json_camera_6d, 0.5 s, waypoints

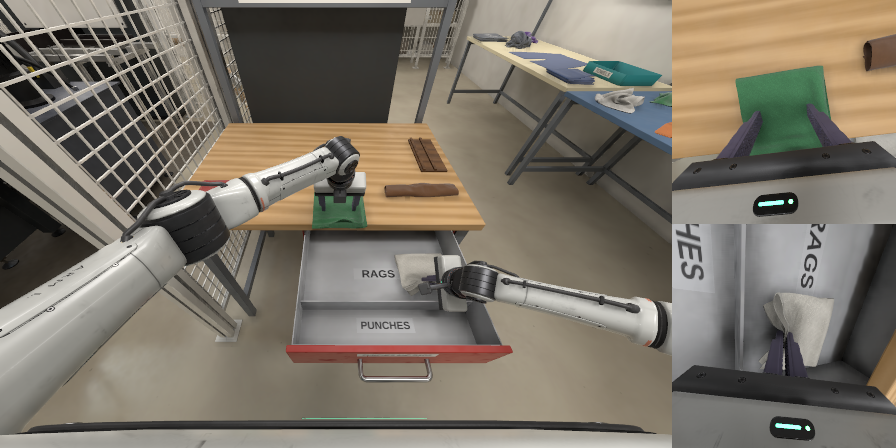R 280 179 690, 0 25 97, 0 -97 25, 5. L 9 -55 706, -1 33 94, 100 0 1, 84. Base. Head 0 49. Camera 1373, 0 -66 -75
{"right": {"position": [0.280, 0.179, 0.690], "rotation": [-1.000, 0.000, -0.002, -0.001, -0.969, 0.246], "gripper": 0.005}, "left": {"position": [0.009, -0.055, 0.706], "rotation": [0.000, -0.945, 0.327, 1.000, 0.002, 0.005], "gripper": 0.084}, "base": [0.000, 0.000, 0.000], "head": [-0.001, 0.850]}

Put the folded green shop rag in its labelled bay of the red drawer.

{"right": {"position": [0.280, 0.179, 0.689], "rotation": [-1.000, 0.001, -0.002, -0.002, -0.968, 0.253], "gripper": 0.014}, "left": {"position": [0.008, -0.055, 0.707], "rotation": [0.000, -0.945, 0.328, 1.000, 0.001, 0.005], "gripper": 0.084}, "base": [0.000, 0.000, 0.000], "head": [-0.001, 0.849]}
